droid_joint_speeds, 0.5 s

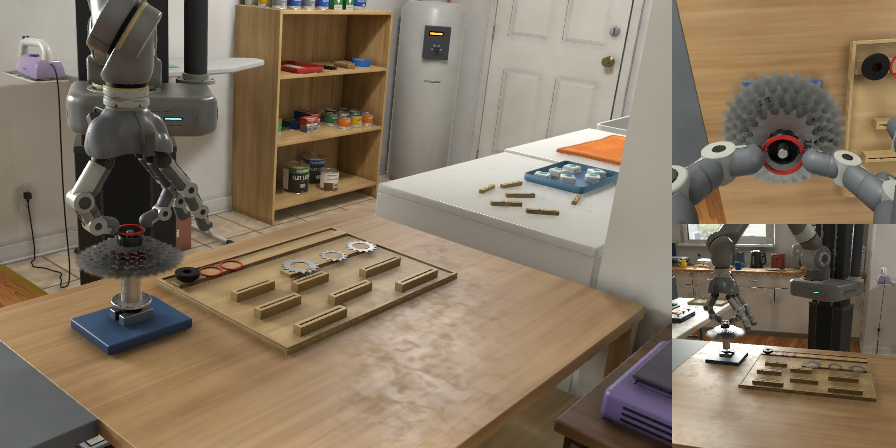R joints 11 34 14 99 -25 56 -123, 620 2 160, 0 0 -100, -44 90 0, 32, tips 0 -29 158, 30 104 172, 0 26 160, -30 105 171. Torso joints 785. Base. Camera 1655 -3 529, -91 27 -32, 26 96 7

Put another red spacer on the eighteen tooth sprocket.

[0.00, 0.04, -0.01, 0.01, 0.00, -0.05, 0.02, 0.88, 0.000, 0.000, 0.000, 0.000, 0.000, 0.000, 0.000, 0.000, 0.000, 0.000, 0.000, 0.000, 0.000, 0.000, 0.000, 0.000]
